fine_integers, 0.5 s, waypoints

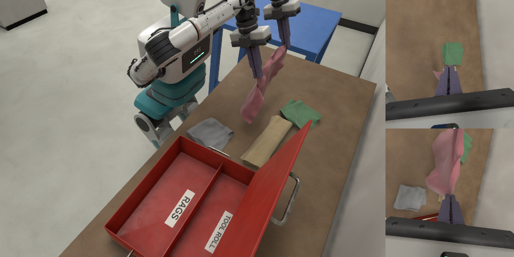R 446 -40 306, 41 0 -91, 91 -2 41, 3. L 452 207 303, 42 -1 -91, 91 -5 42, 3. Base. Camera 704 -803 904, -38 53 -76, 81 59 1
44640,-3996,30551,20075,19734,4221,333,45169,20677,30312,20289,19306,4305,288,0,0,0

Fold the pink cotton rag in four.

44800,-1158,30351,20033,19652,4226,2634,45242,20236,30712,20298,19332,4352,546,23,-2,-1
